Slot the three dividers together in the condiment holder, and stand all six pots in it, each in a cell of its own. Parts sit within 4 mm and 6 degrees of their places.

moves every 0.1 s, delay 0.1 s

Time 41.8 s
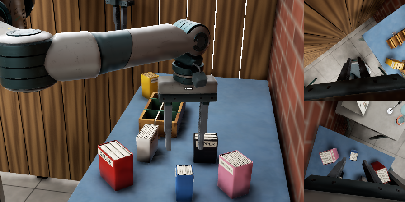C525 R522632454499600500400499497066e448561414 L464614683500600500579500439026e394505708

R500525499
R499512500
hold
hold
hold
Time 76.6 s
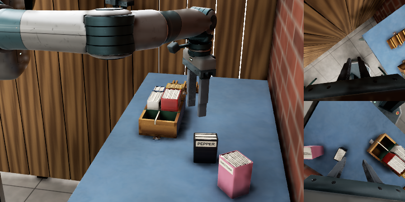C525 R537632510500600500479500598066e479557448 L464614683500600500579500439026e394505708

R513520457500525500500e491506485
R508518474500515499500e495507491
R504512487499507499500e498502497
Re500501500
hold
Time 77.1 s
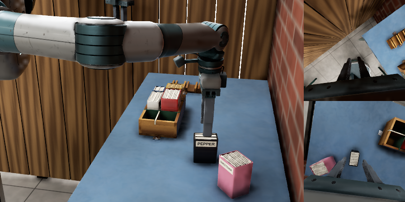C525 R541638498500600500503500600066e477560444 L464614683500600500579500439026e394506708

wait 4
R499501500
R499501501
hold
hold
hold
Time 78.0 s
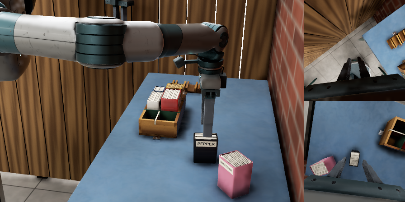C525 R541638499500600500503500600066e477560444 L464614683500600500579500439026e393506708

hold
R499507499
R499515499
R499523499
R499526500
R499523500
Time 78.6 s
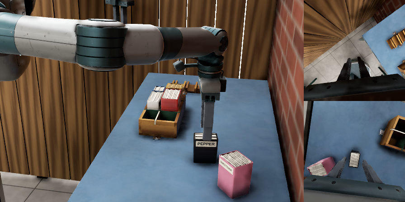C525 R541643499500600500503500600066e477563444 L464614683500600500579500439026e393506708

R499518500
hold
hold
hold
hold
